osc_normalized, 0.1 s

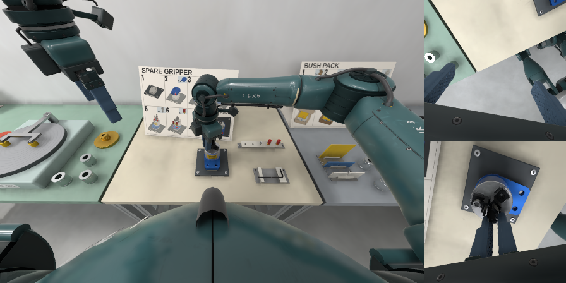R 436 20 961, -1 2 -100, -87 -50 0, 9. L 370 239 1174, 0 2 -100, -65 -76 -1, 110. Base. Head 0 48. Camera 108 0 1347, 67 0 -74, 0 -100 0

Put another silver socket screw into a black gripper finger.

[0.004, 0.003, 0.001, 0.000, 0.000, 0.000, 0.66, 0.000, 0.000, 0.000, 0.000, 0.000, 0.000, -1.00, 0.000, 0.000, 0.000, 0.000, 0.000]
